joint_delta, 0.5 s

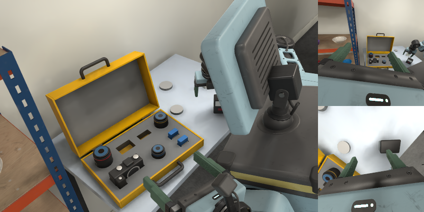R joints 100 72 -76 127 -100 103 109, 389 -370 127, 15 -21 -97, -83 -56 -1, 85. L joints 74 81 44 143 116 -90 -140, 178 299 488, 91 -40 -9, -41 -90 -17, 110. Torso joints 488. Base. Camera -10 612 961, 42 -63 -65, -87 -49 -8

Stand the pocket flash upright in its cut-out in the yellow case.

R469618505534527468531500 B500500500
